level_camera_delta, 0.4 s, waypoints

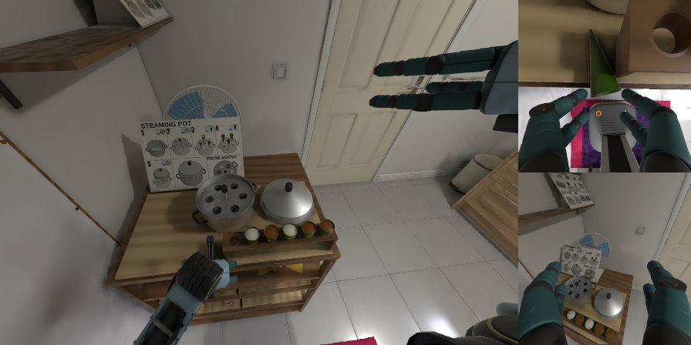R 215 88 280, -46 29 84, 88 3 47, 112, tips 19 -66 131, 19 66 131, -19 66 131, -19 -66 131. L -121 609 206, -3 94 33, 99 -1 13, 45, tips 18 30 131, 19 -31 131, -19 -31 131, -19 31 131. Base. Camera 652, 0 69 73, 100 0 0

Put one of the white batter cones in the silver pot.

L500508500500500500487t500493500i500507500m500507500r500492500 B500500500
